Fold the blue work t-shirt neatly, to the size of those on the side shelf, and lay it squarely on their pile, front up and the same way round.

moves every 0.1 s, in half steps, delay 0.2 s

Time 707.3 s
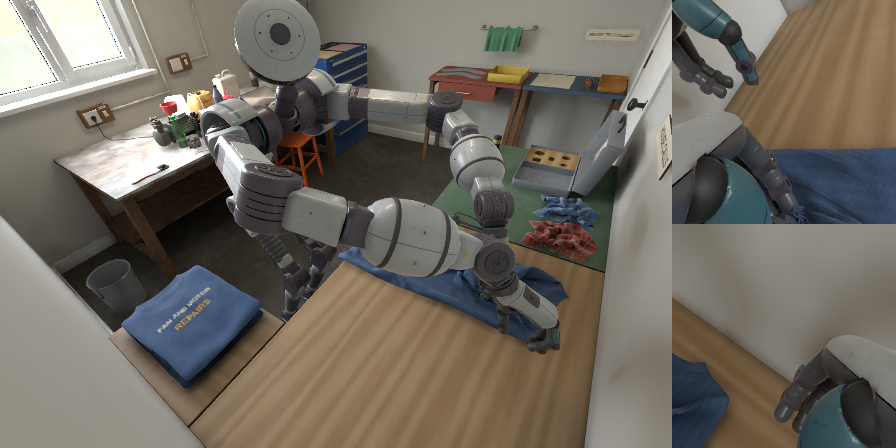C540 R594679347500600500585500447040t521528653i530588655m506589655e462588370 L596697393500600500494500600002t521451651i530430653m506429653e588614529

L501486490t500504501i500498501m500498501e498486491
L502476492t500505500i500496500m500495500
R498500499 L505470497t500506500i500493500m500493500
L511472505500496500500t500509500i500490500m500490500
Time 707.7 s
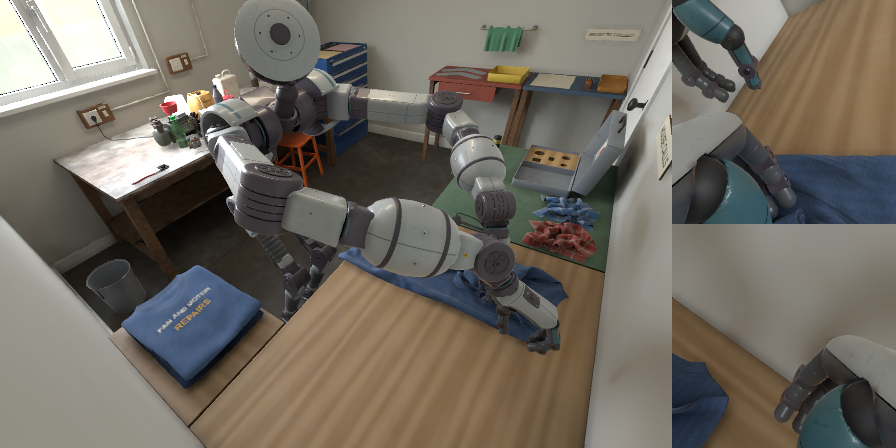C540 R594679347500600500585500447040t521528653i530588655m506589655e462588370 L595695391500600500494500600021t521463654i530422655m506422654e587613528

R500500500 L518474509500490500500i500493500
L527472516500486500500
L534464520500482500500
R503500503 L544458527500476500500e506460523
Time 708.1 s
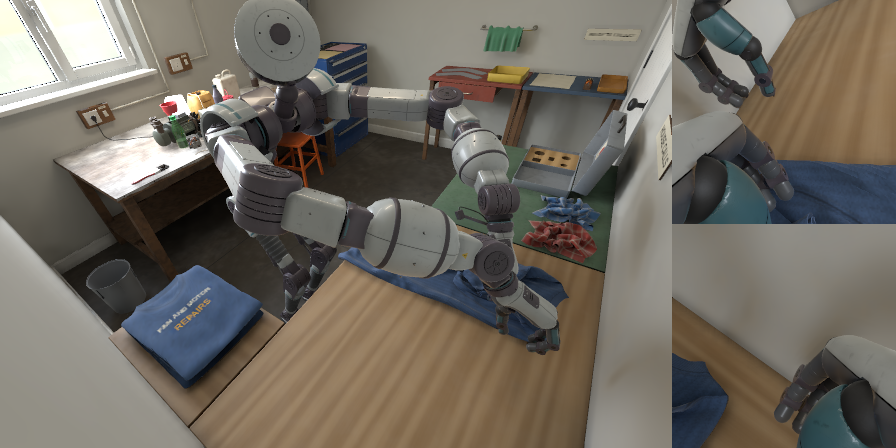C540 R594679347500600500585500447040t521528653i530588655m506589655e461588369 L598689392500600500491500600038t521471653i530413655m506413655e588610529

R507500506 L552452531500472500500
R509500511500502500500 L553454532500470500500
R511504513 L556464530502470501500
R516504517500504500500 L555474526502470501500
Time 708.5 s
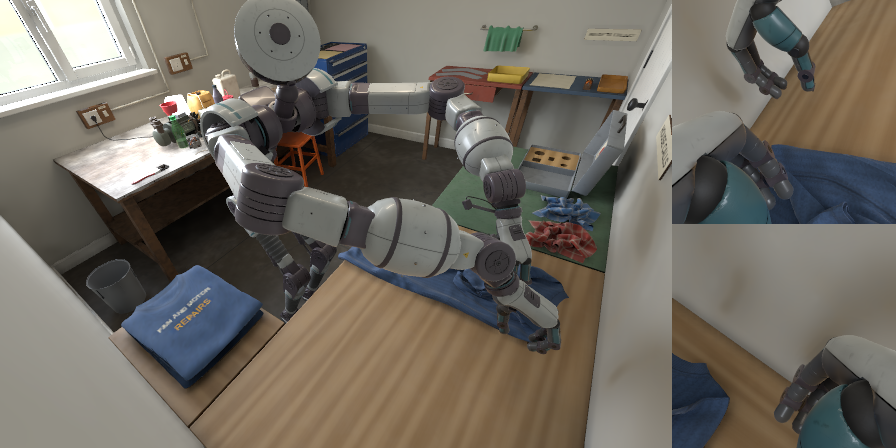C540 R594679348500600500585500447040t521528653i530588655m506589655e462588370 L606681396500600499475501597040t521472653i530412654m506412655e589603534

R519504520500504500500 L553482525500470500500e501474511
R521504522500504500500 L551490525501470498500e500478506
R521504522500504500500 L554494523501470498500
R521502522500504500500 L552502523501470498500
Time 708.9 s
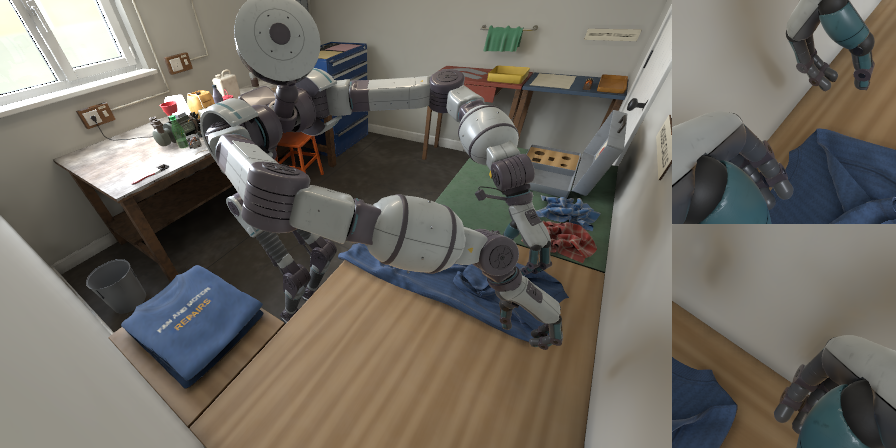C540 R598679351500600500584500445040t521528653i530588655m506589655e465589371 L617675402499600500455500589040t521472653i530412654m506412655e590598538

R521506522500504500500 L552510521500470500500
R521504521500504500500e522492517 L551514518500470500500
R520502518500504500500e524494517 L549516518501470498500e499498489
R518500518 L543516516502474499500
